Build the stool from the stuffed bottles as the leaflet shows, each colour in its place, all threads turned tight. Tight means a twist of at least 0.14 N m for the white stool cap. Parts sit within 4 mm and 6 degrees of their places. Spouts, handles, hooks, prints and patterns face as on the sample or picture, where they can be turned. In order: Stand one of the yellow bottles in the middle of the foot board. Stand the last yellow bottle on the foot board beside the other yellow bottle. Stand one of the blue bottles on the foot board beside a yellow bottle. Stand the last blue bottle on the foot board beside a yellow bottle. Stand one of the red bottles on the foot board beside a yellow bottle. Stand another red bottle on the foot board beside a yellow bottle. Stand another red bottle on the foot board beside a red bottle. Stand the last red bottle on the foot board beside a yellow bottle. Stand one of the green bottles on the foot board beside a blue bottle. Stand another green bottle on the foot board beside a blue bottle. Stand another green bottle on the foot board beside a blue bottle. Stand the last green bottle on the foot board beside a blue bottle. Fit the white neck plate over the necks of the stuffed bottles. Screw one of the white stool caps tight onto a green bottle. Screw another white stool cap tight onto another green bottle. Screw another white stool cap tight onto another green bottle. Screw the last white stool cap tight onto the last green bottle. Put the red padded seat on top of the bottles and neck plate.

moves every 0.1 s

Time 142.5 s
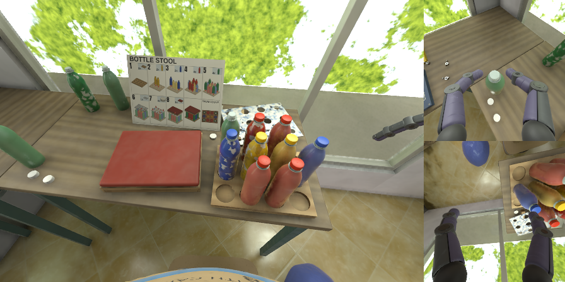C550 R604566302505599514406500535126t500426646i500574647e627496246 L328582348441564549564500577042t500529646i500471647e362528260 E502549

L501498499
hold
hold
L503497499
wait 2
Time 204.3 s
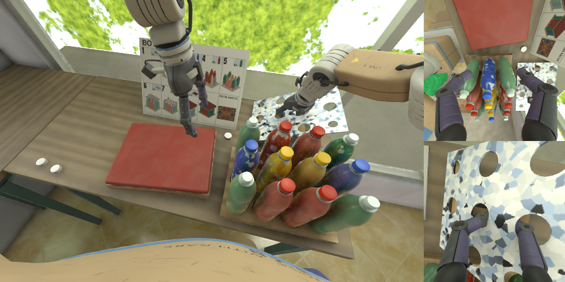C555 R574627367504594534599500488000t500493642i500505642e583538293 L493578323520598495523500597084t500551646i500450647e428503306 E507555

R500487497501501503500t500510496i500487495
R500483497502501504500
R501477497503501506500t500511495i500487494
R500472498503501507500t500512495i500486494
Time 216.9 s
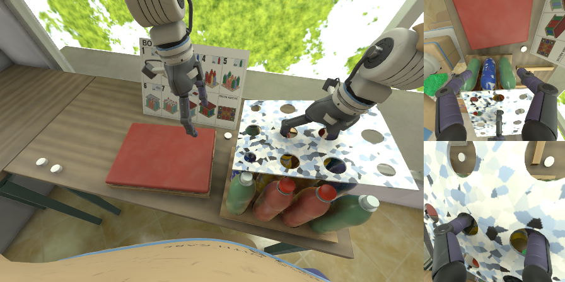C555 R554590312482598511596520478067t500458646i500541648e610511277 L493578323520598495523500597084t500551646i500450647e428503307 E507555

R501497497t500468495i500525493e488489503
R502495497t500466494i500527492e491490501
R502493497t500465493i500530492
R501491498t500464493i500532492
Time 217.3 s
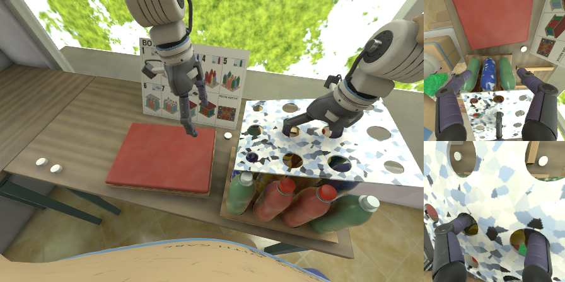C555 R555588311487599509596515477066t500458646i500540648e609508276 L493578323520598495523500597084t500551646i500450647e428503307 E507555

R500489498t500462492i500533491e495490498
R500488498500500499500t500461492i500533490e495487496
R501488498t500461492i500534489e497489496
R501487498t500461492i500534488e498492496
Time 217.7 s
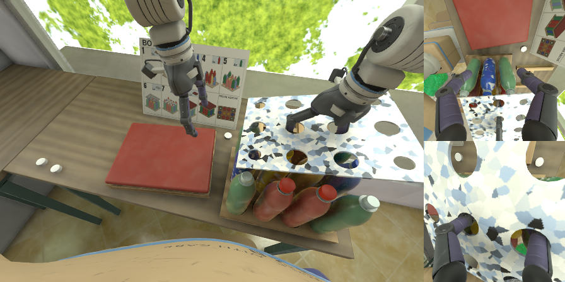C555 R556585311488599508596514477068t500459647i500544648e608503274 L493578323520598495523500597084t500551646i500450647e428503307 E507555

R500486498t500461492i500535488
R500486498
R500485499i500533488
R500487499t500460492i500531488
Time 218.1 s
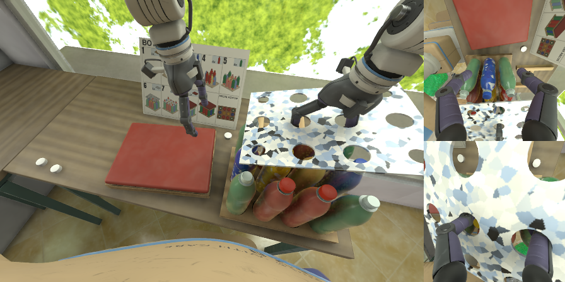C555 R556578310488599508596514477070t500461647i500547648e608500272 L493578323520598495523500597084t500551646i500450647e428503307 E507555

R499490499t500460492e496491497
R499493498t500460492
hold
hold
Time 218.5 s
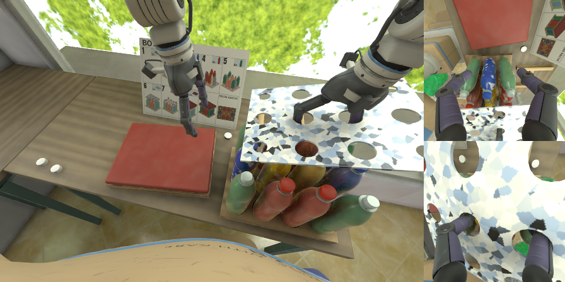C555 R556576310488599508596514477069t500462646i500547647e607497271 L493578323520598495523500597084t500551646i500450647e428503307 E507555

hold
Ri500531489
hold
hold
hold
hold
hold
hold
hold
hold
hold
hold
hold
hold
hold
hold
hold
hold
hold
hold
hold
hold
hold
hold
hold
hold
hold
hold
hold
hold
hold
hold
Ri500529488
hold
Ri500530489
hold
Ri500532489
hold
hold
hold
hold
Ri500531489
hold
hold
hold
hold
hold
hold
hold
hold
Ri500529488
hold
hold
Ri500530489
Ri500531489
hold
Ri500531489
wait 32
R499500499
R498502499501500502500
R496504500502500504500
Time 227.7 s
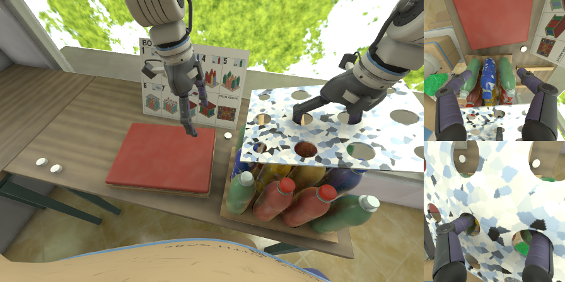C555 R556577310487599509596515477069t500462646i500548647e608498271 L493578323520598495523500597084t500551646i500450647e428503307 E507555

R496506500503499505500
R494510499503499507500
R493513499504500509500
R492514500505500510500
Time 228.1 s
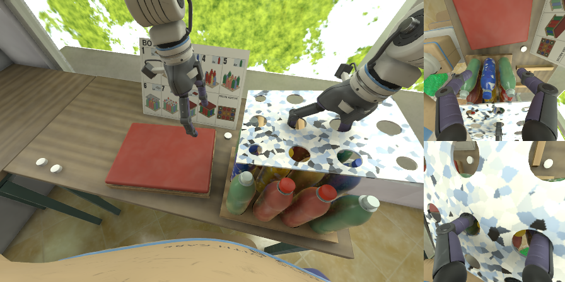C555 R554582311476596513594526479069t500462646i500548647e614504270 L493578323520598495523500597084t500551646i500450647e428503307 E507555

R492514500505499510500
R494512500504499508500
R496509499503500506500
R497508499
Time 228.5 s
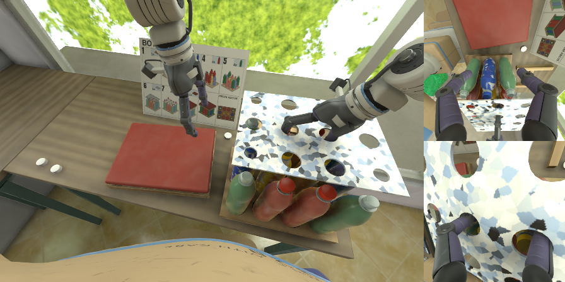C555 R551588312464592519590539482069t500462646i500548647e620512268 L493578323520598495523500597084t500551646i500450647e428503307 E507555

R498508499500500501500
R498508499
R499507499
R499507498
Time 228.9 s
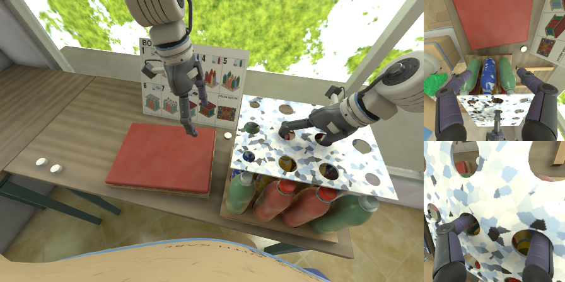C555 R551593312463591519590540482069t500462646i500548647e620515269 L493578323520598495523500597084t500551646i500450647e428503307 E507555

R499507498
R499505499
R500503499
hold
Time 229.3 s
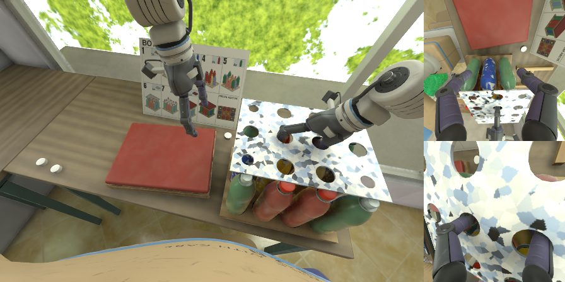C555 R551596312463591519590540482069t500462646i500549647e620517270 L493578323520598495523500597084t500551646i500450647e428503307 E507555

hold
R499499499t500490500i500511496
Rt500501500i500493499
Rt500504500i500490500
Rt500504500i500488500
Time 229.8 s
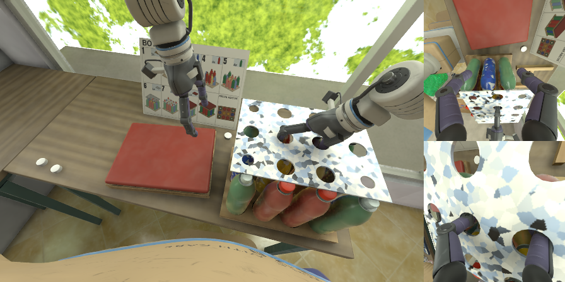C555 R551596312463591519590540482064t500464646i500545646e620517270 L493578323520598495523500597084t500551646i500450647e428503307 E507555

Rt500501500i500497500
Rt500508499i500490499
Rt500501500i500495500
hold
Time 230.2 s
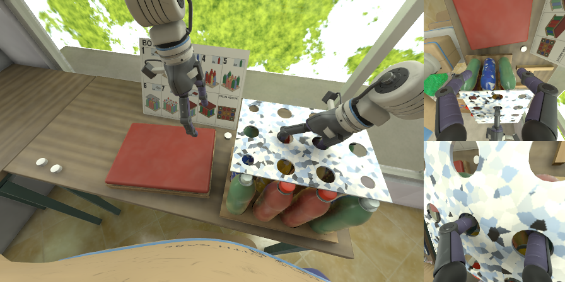C555 R551596312464591519590540481046t500470646i500533646e620517270 L493578323520598495523500597084t500551646i500450647e428503307 E507555

Ri500498501
Rt500499500
Ri500499500
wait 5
R499495498
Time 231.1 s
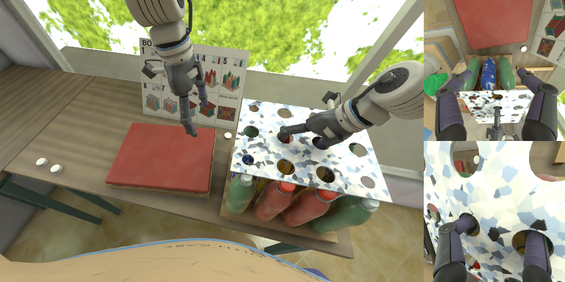C555 R551596312464591519590540481047t500468646i500531646e620517270 L493578323520598495523500597084t500551646i500450647e428503307 E507555

R499491497500500499500
R500490497
R500491498500500498500
R500491498499500498500
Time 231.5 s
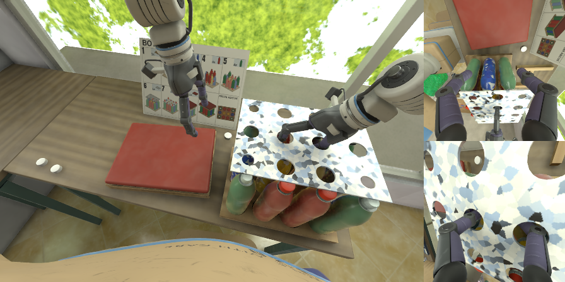C555 R551593311465592519590539481047t500468646i500531646e620515269 L493578323520598495523500597084t500551646i500450647e428503307 E507555

R499491498499500498500
R501491498499501497500
R502491498499501497500
R503490497499500497500
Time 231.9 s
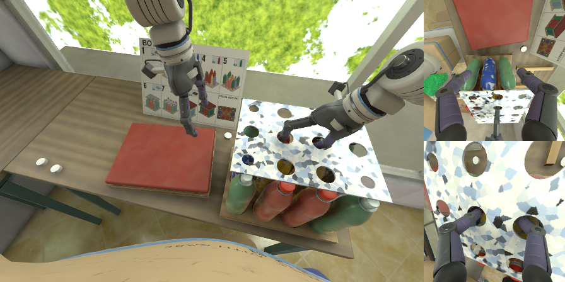C555 R552589311469593518592535480047t500468646i500531646e618511270 L493578323520598495523500597084t500551646i500450647e428503307 E507555

R505491496499500496500
R505491497499500496500
R504491497499500497500e495489499
R504491497499501497500e495490499
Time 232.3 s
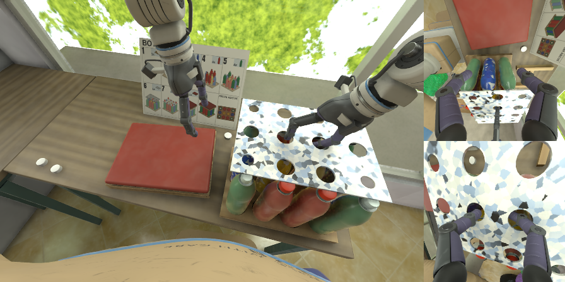C555 R554586310473595516593530479047t500468646i500531646e617507269 L493578323520598495523500597084t500551646i500450647e428503307 E507555

R504491497498501496500
R504491498
R503491498499500497500
R502491498499500497500
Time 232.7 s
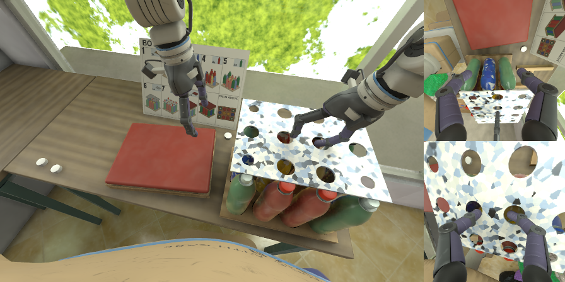C555 R557582309478596514594525478047t500468646i500531646e616504268 L493578323520598495523500597084t500551646i500450647e428503307 E507555

R501491498499500497500
R501491498
R502491498500500498500
R502491498
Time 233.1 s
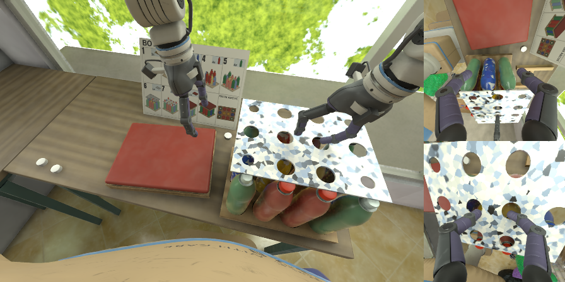C555 R558579308481597514595522478047t500468646i500531646e614501267 L493578323520598495523500597084t500551646i500450647e428503307 E507555

R501492498499500499500
R500495498
hold
R499498499
hold
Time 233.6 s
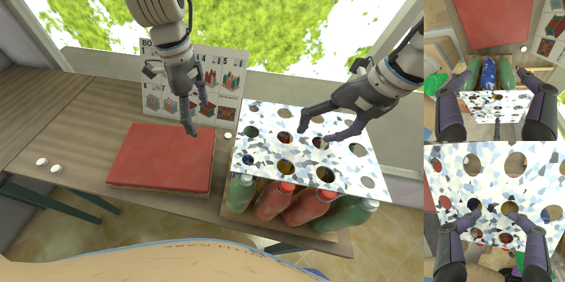C555 R558577308482598513595521478047t500468646i500531646e614500267 L493578323520598495523500597084t500551646i500450647e428503307 E507555

R501498498500501500500t500494500i500506500 L500499499
R505497497499505501500t500482500i500518500 L503501498
R512494496498510501500t500483500 L509503497
R525490494496519502500i500512500 L518506495
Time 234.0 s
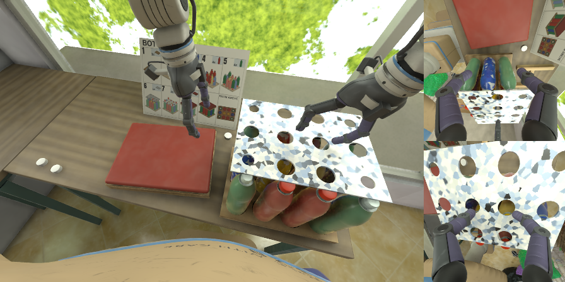C555 R561576308482598513593521470075t500453646i500545647e616501265 L495579323520598495523500597084t500551646i500450647e430503307 E507555

R537486491493528504500e519498475 L526509494
R545484489492534504500e519493468 L531511494
R548483489491537504500e516493468 L529510494
R548485489490537504500e512494471 L520507495
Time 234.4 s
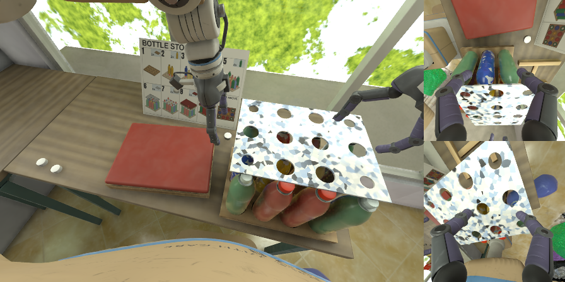C555 R580570303481598511566521428083t500450646i500549647e624499251 L507584320520598495523500597084t500551646i500450647e441506308 E507555

R546488489490537503500e509498477 L511504497
R537502491490537502500e509506487 L503501498
R526519494490536502500
R515531497491535502500
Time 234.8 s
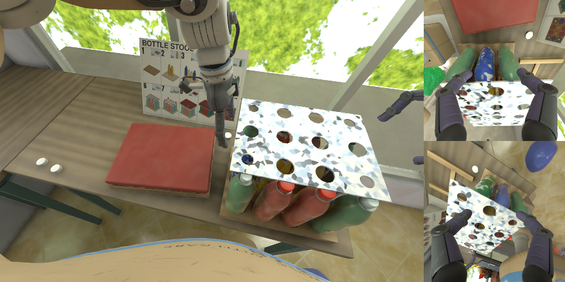C555 R597571300480598507515510402083t500450646i500549647e629502244 L510585320520598495523500597084t500551646i500450647e444507308 E507555

R506536498492532501500 L499499499
R501530498494524501500 L499499499
R499517498497514500500
R499507498499507500500
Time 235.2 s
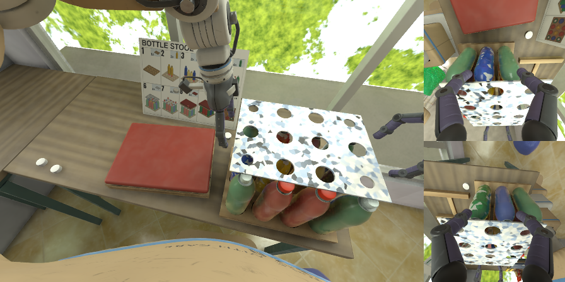C555 R599584299480598505478500402083t500450646i500549647e632509245 L510585320520598495523500597084t500551646i500450647e444507307 E507555

hold
hold
hold
R495498500 L502499498
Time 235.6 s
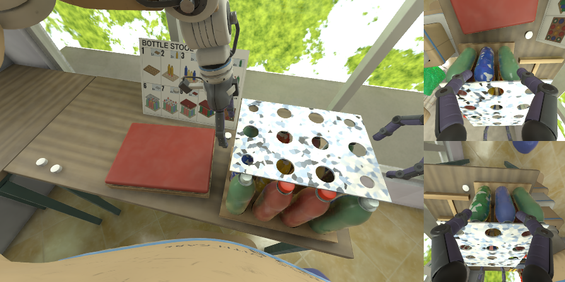C555 R599585299480598505477500403083t500450646i500549647e632509245 L511585320520598495523500597084t500551646i500450647e444507307 E507555

R492499501 L505499498
R491499501 L507499498
R490498502500499500500 L507499497
R490498501 L507498497
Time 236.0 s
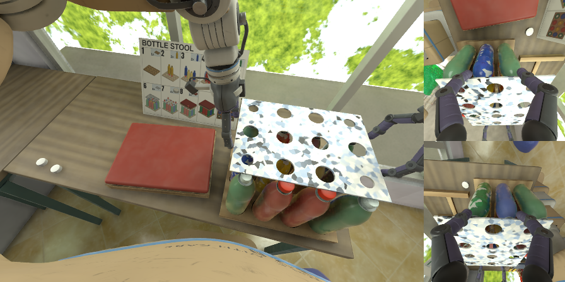C555 R595585300480598505477500403083t500450646i500549647e631508247 L514585319520598495523500597084t500551646i500450647e447507307 E507555

R492498501 L506498498
R494495500 L504496497
R494493499i500501500 L503493496i500501500
R494493494 L503493491
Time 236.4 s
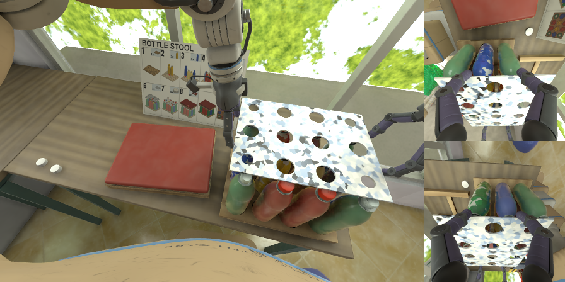C555 R594584300480598505477500403083t500449646i500549647e631508248 L514584319519598495523500597084t500550646i500450647e449507306 E507555

R493495488 L502495485
R492497483e504501491 L501497480
R493498482e504500490 L501498479
R493498486 L502499483
